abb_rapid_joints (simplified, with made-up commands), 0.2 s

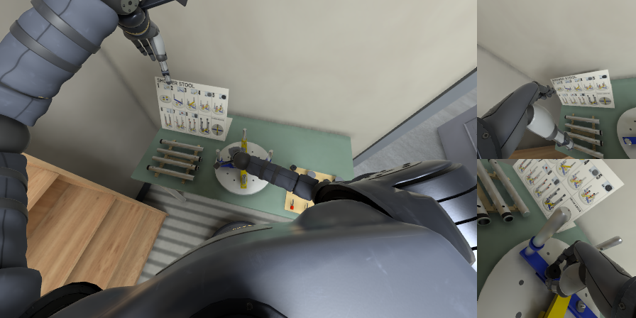R joints 10 21 -45 90 -8 -60 57, 479 -130 71, 0 0 -100, 100 -10 0, 19, tips 17 22 124, 15 68 126, 7 44 70, -10 41 63, -22 40 57. L joints 87 17 -67 91 52 -98 63, 603 24 540, 0 0 -100, -100 0 0, 96, tips 15 12 123, 21 -106 124, 4 -106 125, -13 -107 122, -28 -104 102. Torso joints 845. Base. Head -20 62. Camera 110 -22 819, 44 -16 -88, -34 -94 0
T_ROB_R: MoveAbsJ [10.1,21.2,-44.6,90.3,-8.3,-59.8,57.2], v10, fine, tool0;
T_ROB_R: g_MoveTo 18.5;
T_ROB_R: Set_thumb [17.1,22.4,124.4];
T_ROB_R: Set_index [14.6,67.7,125.7];
T_ROB_R: Set_middle [6.6,44.3,69.8];
T_ROB_R: Set_ring [-10.0,41.1,62.7];
T_ROB_R: Set_little [-21.5,40.0,57.0];
T_ROB_L: MoveAbsJ [87.0,17.4,-66.8,90.5,51.9,-97.5,62.6], v10, fine, tool0;
T_ROB_L: g_MoveTo 96.0;
T_ROB_L: Set_thumb [15.1,12.0,123.1];
T_ROB_L: Set_index [21.1,-105.7,124.2];
T_ROB_L: Set_middle [4.0,-106.2,125.3];
T_ROB_L: Set_ring [-12.5,-106.9,121.5];
T_ROB_L: Set_little [-28.1,-104.4,102.2];
Set_torso [844.9];
Set_base [0.0,0.0,0.0];
Set_head [-19.9,62.0];

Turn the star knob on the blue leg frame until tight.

T_ROB_R: MoveAbsJ [10.2,21.1,-44.6,90.3,-8.3,-59.9,57.2], v10, fine, tool0;
T_ROB_R: g_MoveTo 22.1;
T_ROB_R: Set_thumb [10.1,20.4,124.4];
T_ROB_R: Set_index [21.6,69.7,125.7];
T_ROB_R: Set_middle [6.6,44.3,69.0];
T_ROB_R: Set_little [-21.2,40.1,57.1];
Set_head [-19.8,61.9];
